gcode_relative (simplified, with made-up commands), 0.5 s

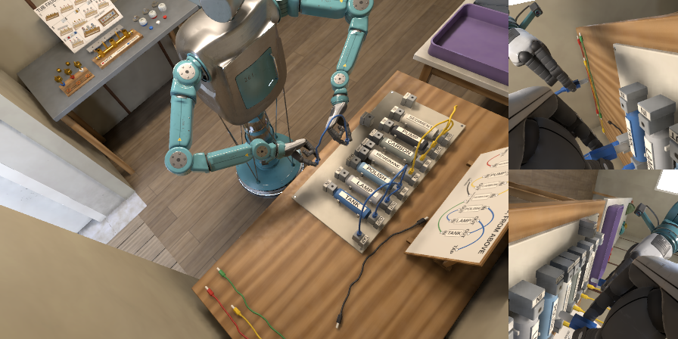R 516 -108 161, 85 15 -50, -17 99 0, 3, tips 16 35 124, 16 61 125, 7 45 62. L 550 34 161, 85 -15 -50, 17 98 0, 2, tips 16 -35 124, 16 -60 125, 7 -45 62. Base. Camera 877 -516 1147, -46 21 -87, 69 70 -20

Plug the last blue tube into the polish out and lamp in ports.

T1 G91 G1 X0.0 Y0.0 Z0.0 A0.0 B0.0 C0.0 S0.0
T1 M100 (thumb) -1.7 -0.3 -0.6
T2 G91 G1 X0.0 Y0.0 Z0.0 A0.0 B0.0 C0.0 S0.0
